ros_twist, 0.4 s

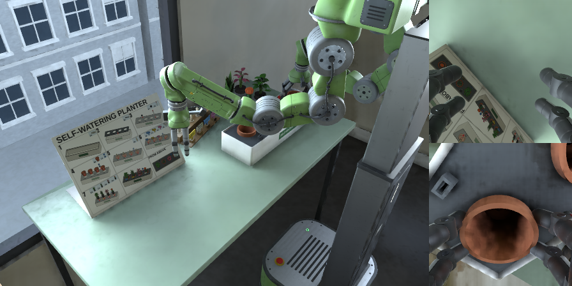R 396 -239 911, 12 -11 -99, 71 71 1, 62, tips 19 -40 146, 18 38 146, -18 37 146, -18 -40 146. L 429 446 999, 0 0 -100, -76 65 0, 78, tips 18 47 146, 18 -47 147, -18 -47 147, -18 47 147. Base. Camera -309 1069 1744, 54 -58 -61, -73 -68 0

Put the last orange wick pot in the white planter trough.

right_twist: {linear: {x: 0.001, y: 0.000, z: -0.009}, angular: {x: 0.00, y: 0.00, z: 0.00}}
right_gripper: {position: 0.066}
right_thumb: {thumb_x: 0.002, thumb_y: -0.061, thumb_z: 0.013}
right_index: {index_x: -0.003, index_y: 0.101, index_z: 0.030}
right_middle: {middle_x: -0.003, middle_y: 0.094, middle_z: 0.030}
right_ring: {ring_x: -0.003, ring_y: -0.103, ring_z: 0.030}
left_twist: {linear: {x: 0.000, y: 0.000, z: 0.000}, angular: {x: 0.00, y: 0.00, z: 0.00}}
left_gripper: {position: 0.077}
left_thumb: {thumb_x: 0.000, thumb_y: 0.000, thumb_z: 0.000}
left_index: {index_x: 0.000, index_y: 0.000, index_z: 0.000}
left_middle: {middle_x: 0.000, middle_y: 0.000, middle_z: 0.000}
left_ring: {ring_x: 0.000, ring_y: 0.000, ring_z: 0.000}
cmd_vel: {linear: {x: 0.000, y: 0.000}, angular: {z: 0.000}}
